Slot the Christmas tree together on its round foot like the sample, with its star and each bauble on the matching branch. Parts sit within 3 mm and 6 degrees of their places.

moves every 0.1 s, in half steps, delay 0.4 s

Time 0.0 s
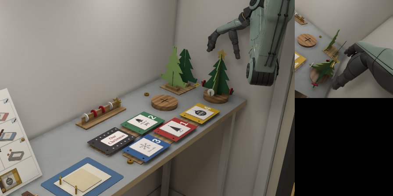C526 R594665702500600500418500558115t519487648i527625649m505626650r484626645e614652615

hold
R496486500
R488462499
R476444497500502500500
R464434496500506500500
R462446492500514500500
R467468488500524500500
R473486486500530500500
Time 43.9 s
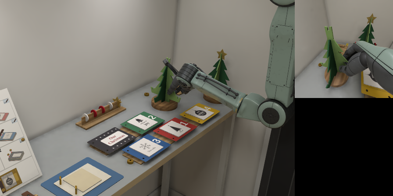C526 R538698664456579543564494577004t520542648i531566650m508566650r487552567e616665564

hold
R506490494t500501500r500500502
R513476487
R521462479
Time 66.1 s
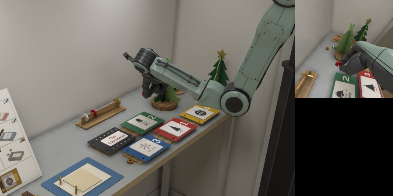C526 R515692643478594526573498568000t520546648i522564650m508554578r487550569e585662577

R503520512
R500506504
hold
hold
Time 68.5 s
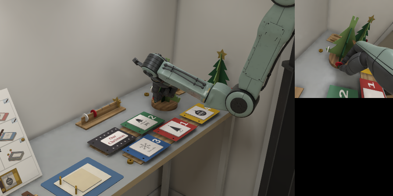C526 R524702653483595526574495567000t520546648i522564650m508554578r487550569e590663578

R498508498
R498508498
hold
hold
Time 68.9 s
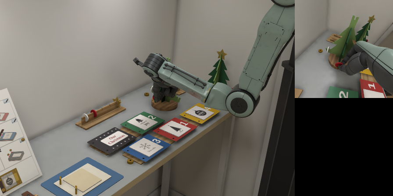C526 R524702653482595526574496567000t519545648i522564650m508554578r487550569e591663578

hold
hold
hold
R502500502
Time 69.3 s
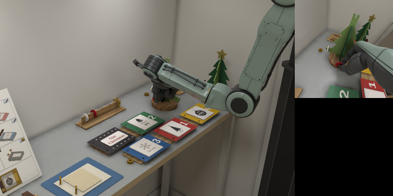C526 R524703653482595526575495567000t519545648i522564650m508554578r487550569e591663578

hold
hold
hold
Rt500503499i500497499
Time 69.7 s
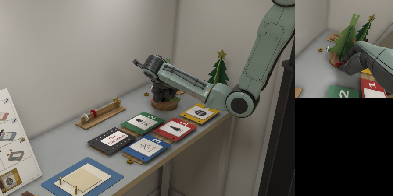C526 R524703653482595526574495567000t519545648i522564650m508554578r487550569e591663578

Rt500501500i500499500
Rt500499500i500501500
hold
Rt500499500i500501500
Ri500502500
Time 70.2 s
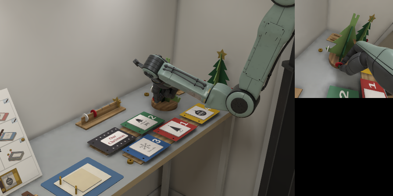C526 R524703653482595526574495567000t519545648i522564651m508554578r487550569e591663578

Rt500495500i499506500m500500501r500500501
Rt501493500i499508500m500500502r500499505
Rt501494500i499507500m500497505r500499507
Rt500498500m500498506r500499507
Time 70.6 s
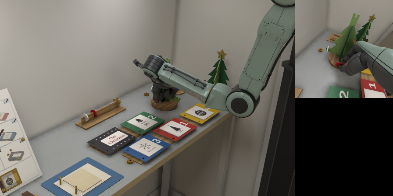C526 R524703653482595526574495567000t519543649i522566651m508554578r487550569e591663578

Rt500501500m500500504r500499505
Rm500500503r500500503
R504490496m500500503r500500502
R513474489m500500503
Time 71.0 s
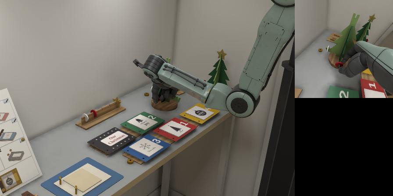C526 R524703653482595526574495567006t519537649i521573650m508552582r487549575e591663578

R519464481m500500503
R521460475m500501502
R517468481m500501502
R507486490
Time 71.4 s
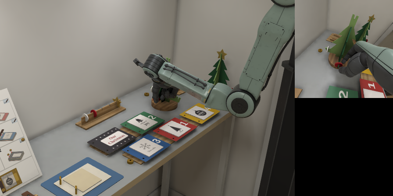C526 R525700652482595526574495567005t519538649i521574650m508552587r487548579e592663577

R500498498
hold
hold
hold
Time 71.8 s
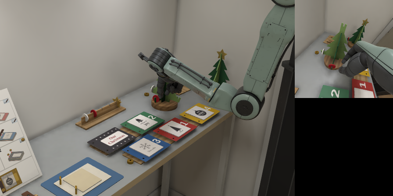C526 R529694648482595526574496567006t519539649i521574650m508553589r487548579e595664575

R494512508
R485526515
R483534519
R483532517
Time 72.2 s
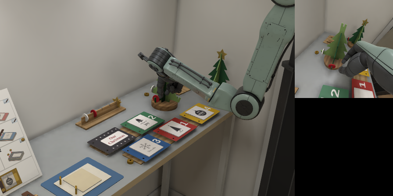C526 R529694648482595526574495567006t519539649i521574650m508553590r487548579e594664575

R485526513
R490518507
R496510504
hold
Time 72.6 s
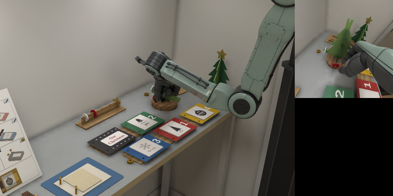C526 R525701652483595526575495566006t519539649i521574650m508553590r487548579e592663577

hold
hold
Rt500503500i500496500
Rt500505500i501494500
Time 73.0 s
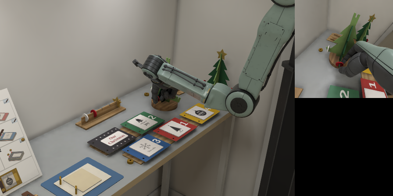C526 R524703653482595526575495567006t519539649i521574650m508553590r487548579e590663578

Ri501494500
Rt500504500i501494500
Rt500504500i501494500
Rt500504500i500494500
Rt500505500
Rt501503499i501495498m500500499
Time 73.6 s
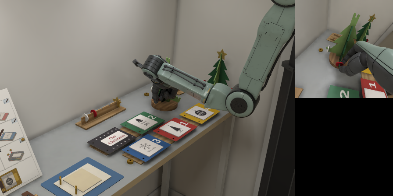C526 R524703653482595526574495567000t519543649i522568651m508553590r487548579e591663578

Rt501507497i501493497m500499496r500500497
Rr500500496
Ri500497499m500500496
Rm500500496r500500497
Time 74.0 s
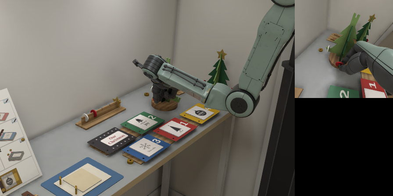C526 R524703653482595526574495567000t519545649i522564651m508553590r487548579e591663578

Rm500500496r500500497
R502500502
Rm500500496r500501497
hold
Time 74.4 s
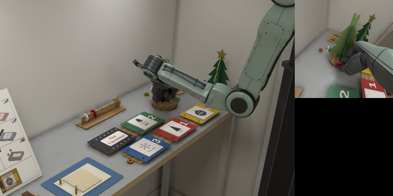C526 R524703653482595526575495567000t520543649i523561650m508552585r487548576e591663578

hold
Rt500504499i500499500m500501500
Rt499500500i500501500m500500502r500499501
Rt500499500
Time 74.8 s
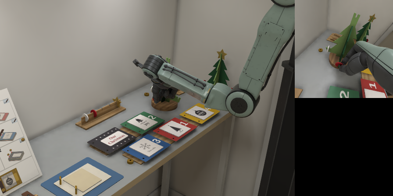C526 R524703654482595526574495567000t520543649i523561650m508552581r487549573e591663578

hold
Rt501500500i499502501
Rt500500499i499504501
Rt500496499i499508501r500500501
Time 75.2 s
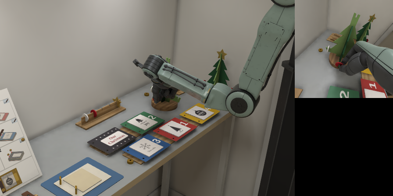C526 R524703654482595526574495567000t519543649i522562650m508553580r487549571e591663578

Rt500493499i498513500m500500504r500500504
Ri499511500m500500506r500500505
Rt500497501i499507500m500500506r500500505
Rt500501501i500502500
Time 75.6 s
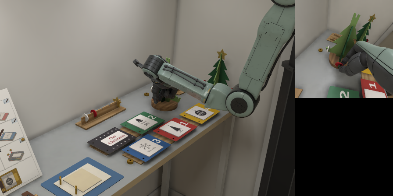C526 R524703654482595526574495567000t519541649i522563651m508552581r487548572e591663578

Rm500500503r500500502
R504490494t500503500
R513474487t500503500r500500501
R519462479
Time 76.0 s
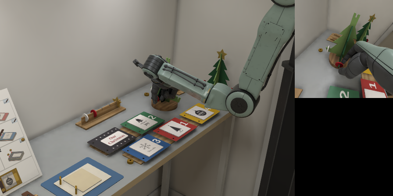C526 R524703654482595526574495567010t519534649i521574651m508552587r487548578e591663578

R519458475
R515468481
R506486492
hold
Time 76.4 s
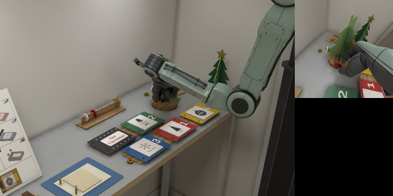C526 R526699652482595526574495567007t519537649i521574650m508552589r487548579e593664576

hold
hold
hold
R483504483
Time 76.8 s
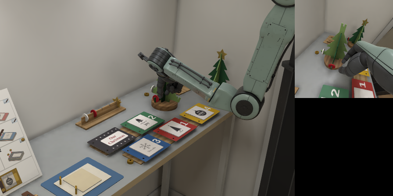C526 R528694648482595526574496567006t519538649i521574650m508552589r487548579e594664576

R460506468i500499500
R436510460
R418514459500498502500
R408518463
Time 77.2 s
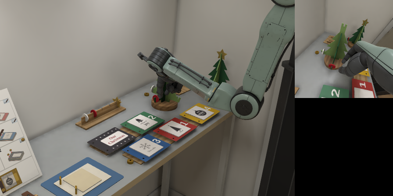C526 R528694648482595526575495566006t519538649i521575650m508552589r487548579e593664576

R406516468
R403514472500500502500
R401510472
R404502466
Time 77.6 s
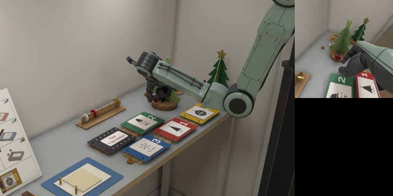C526 R513697640482595527574495567006t519538649i521574650m508552589r487548579e582661577

R406492461500498504500
R413484453
R421480449
R433494452498500504500
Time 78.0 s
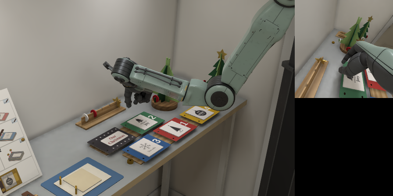C526 R494700634482594527574495567006t519538649i521574650m508552589r487548579e568657577

R446512461
R467528478
R487532489500498502500
R498522496
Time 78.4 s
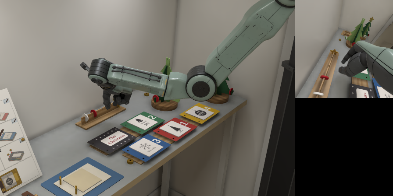C526 R473697623480594528574496567006t519538649i521574650m508552589r487548579e548645574

R500508500
hold
hold
hold
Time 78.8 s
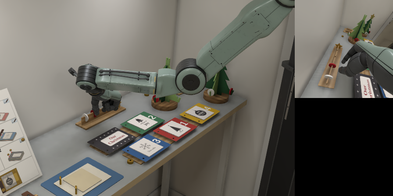C526 R466702618479594527574497567006t519538649i521574650m508552589r487548579e544642573

R491510512
R481520523
R479522525
R483516519
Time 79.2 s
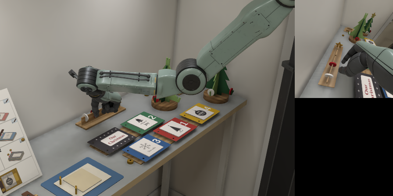C526 R466703618478594527574498567006t519538649i521574650m508552589r487548579e544642573

R491508510
hold
hold
hold
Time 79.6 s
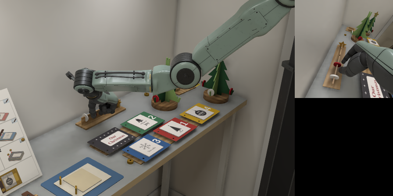C526 R462707623479594527574497567006t519538649i521574650m508552589r487548579e538637576

hold
Rt500503500i500497500
Rt500507500i500494500
hold
